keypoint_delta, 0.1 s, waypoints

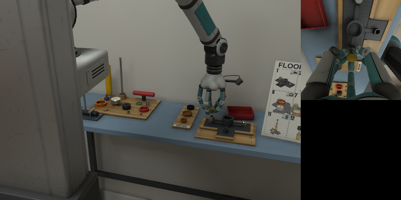R 239 511 1144, -1 100 0, -92 0 -39, 39, tips 0 -19 147, 20 -7 148, 24 33 147, -12 19 148, -19 -6 148. Base. Camera 1356, -1 38 92, 100 2 0

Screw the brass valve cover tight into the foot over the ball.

R506510498484499492519500507t500501499i496501499m495494500r502496498l502501499 B500501500
